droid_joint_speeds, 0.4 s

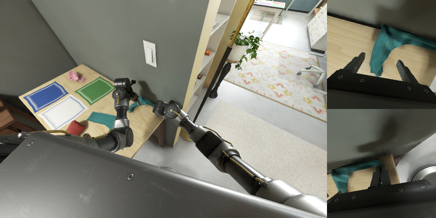R joints 38 -14 -59 63 -25 -75 113, 541 149 812, 43 11 -90, -39 -87 -29, 4. L joints 24 0 22 89 -8 -103 -33, 569 369 837, 18 -6 -98, -33 -94 0, 90. Torso joints 804. Base. Head 15 55. Camera 120 20 1489, 55 15 -82, 26 -97 0

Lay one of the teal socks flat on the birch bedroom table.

[0.00, 0.00, 0.00, 0.00, 0.00, 0.00, 0.00, 1.00, 0.02, 0.02, -0.03, -0.04, -0.01, -0.01, 0.00, 0.18, 0.000, 0.000, 0.000, 0.000, 0.00, 0.00]
